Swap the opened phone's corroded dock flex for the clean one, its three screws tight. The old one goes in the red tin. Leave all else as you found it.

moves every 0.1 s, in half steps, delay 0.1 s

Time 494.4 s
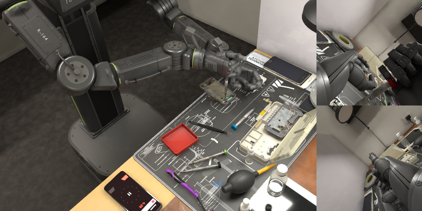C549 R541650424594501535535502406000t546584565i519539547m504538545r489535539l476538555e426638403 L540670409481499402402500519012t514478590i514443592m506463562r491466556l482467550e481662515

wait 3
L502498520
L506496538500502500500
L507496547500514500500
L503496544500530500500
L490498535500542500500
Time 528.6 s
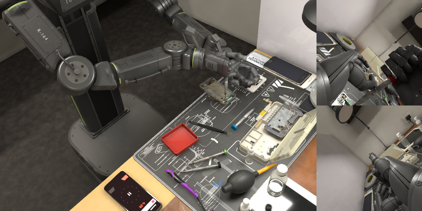C549 R541650425594501535534502406000t546584565i519539547m504538545r489535539l476538555e426638403 L539670414481500402402500519012t514478591i515443592m505463562r491467556l482467550e481661521

L506498501
L507496489
L504496479
L499496472
L497498470
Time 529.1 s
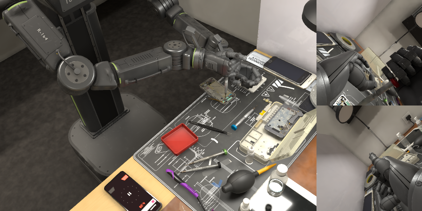C549 R541650425594501535535502406000t546584565i519539547m504538545r489535539l476538555e426638403 L540670412481500402402500519012t514478591i515443592m505463562r491467556l482467550e482661519

L496498478
hold
hold
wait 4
L492498501
L486498504
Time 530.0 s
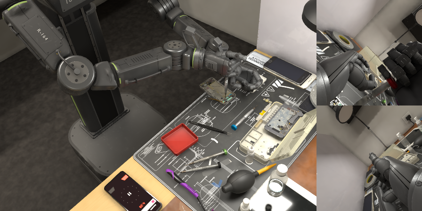C549 R541650425594501535535502406000t546584565i519539547m504538545r489535539l476538555e426638403 L540670409481500402402500519012t514478591i515443592m505463562r491467556l482467550e482661516

L487498508
L491498511
L497498512
L500500514
L500500514
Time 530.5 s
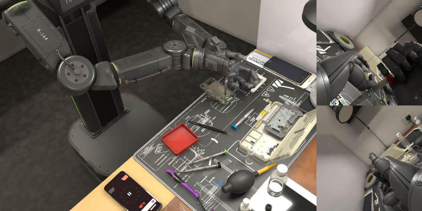C549 R541650425594501535534502406000t546584565i519539547m504538545r489535539l476538555e426638403 L539670411481500402402500519012t514478591i515443592m505463562r491467556l482467550e482662518

L500500514
L499498512
R498496500 L499498512
L499498512
L499500512
